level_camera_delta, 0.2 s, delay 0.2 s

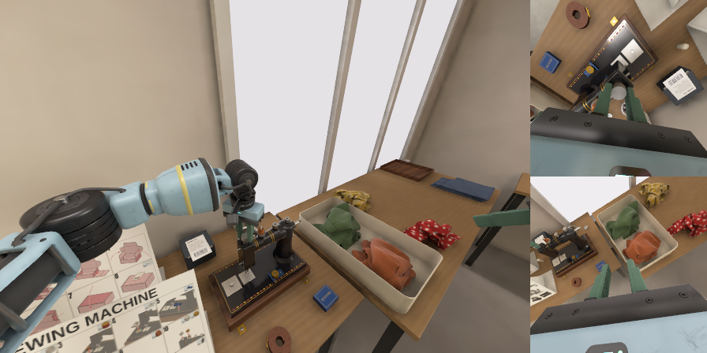R 415 215 253, -16 73 66, 97 1 23, 30. L -62 411 407, 0 100 0, -92 0 40, 25. Base. Camera 1464, 0 45 89, 100 0 0

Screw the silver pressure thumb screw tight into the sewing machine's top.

R500500499 L500500500500544500515 B500500500
